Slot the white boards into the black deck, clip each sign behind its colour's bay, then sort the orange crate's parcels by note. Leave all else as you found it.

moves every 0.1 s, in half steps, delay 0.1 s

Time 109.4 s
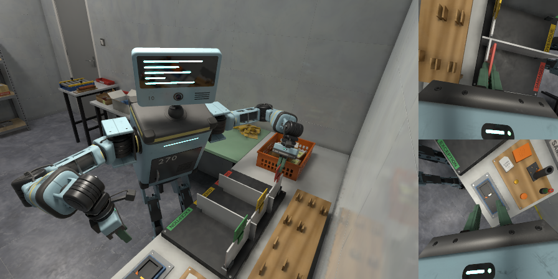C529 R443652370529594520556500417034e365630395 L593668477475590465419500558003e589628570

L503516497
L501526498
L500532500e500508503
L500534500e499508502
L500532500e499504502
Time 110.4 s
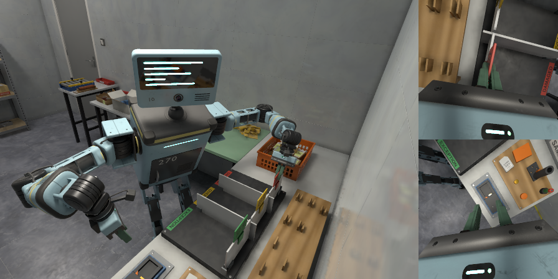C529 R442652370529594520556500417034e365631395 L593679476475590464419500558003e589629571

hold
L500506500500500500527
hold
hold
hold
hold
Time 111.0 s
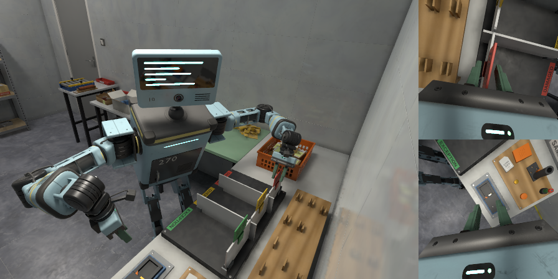C529 R443652370529594520556500417034e365631395 L593680476475590464419500558030e589629571

hold
L502494501
L505486507
L510468513
L515446520
L518434525
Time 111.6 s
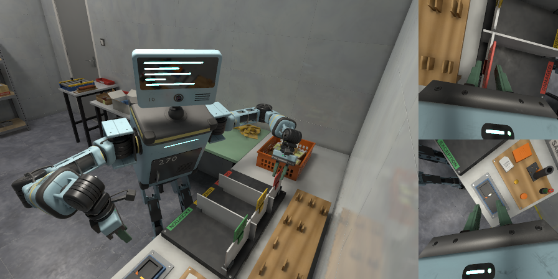C529 R443652370529594520556500417034e365631395 L595675478475590464419500558030e588629573

L520430529
L517442524
L512458517
L505478509
hold
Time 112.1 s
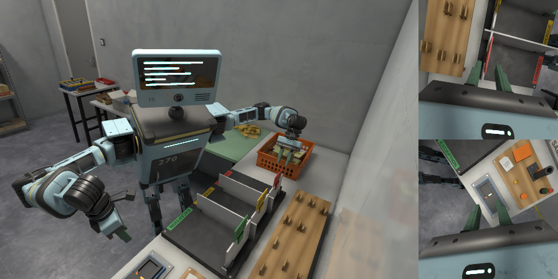C529 R443652370529594520556500417034e365631395 L599660485475590464419500558030e587627575

hold
L501500498
hold
B499501504
B496503517
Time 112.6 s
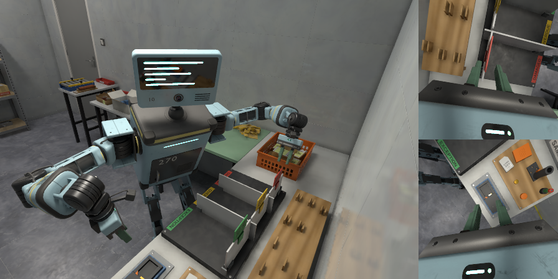C529 R444652370529594520557500418034e365631394 L599660486475590464418500557030e587628575

B491505534
B487508550
B484510560
B482511566
B483510564
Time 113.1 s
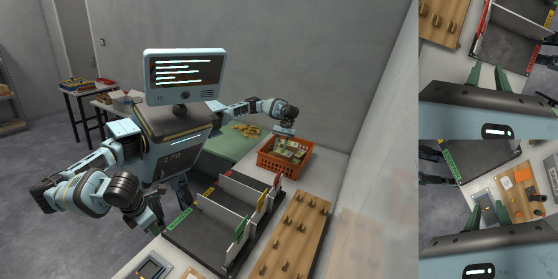C529 R469652379525594525571500429034e388631388 L602660521482590460409500542030e573628607

B485509559
B488507548
B492505532
B496502514
hold
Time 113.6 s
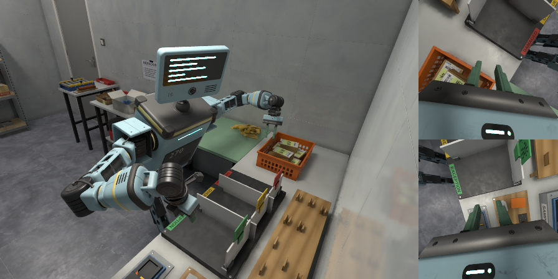C529 R489652389521594528581500441034e408631386 L598660550488590458404500527030e556628630

hold
hold
hold
hold
hold
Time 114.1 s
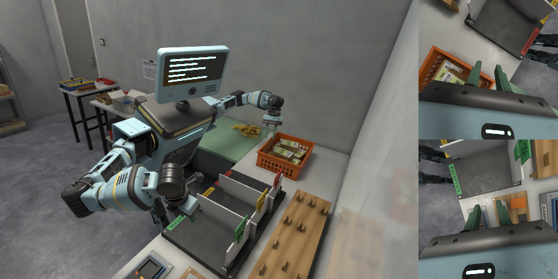C529 R489652389521594528581500441034e407631386 L598660549488590458404500528030e557628630

hold
L509506505500492500540
L522516510502480501540
L539530519504464501540
L557542525506450502540
L567548531506440502540
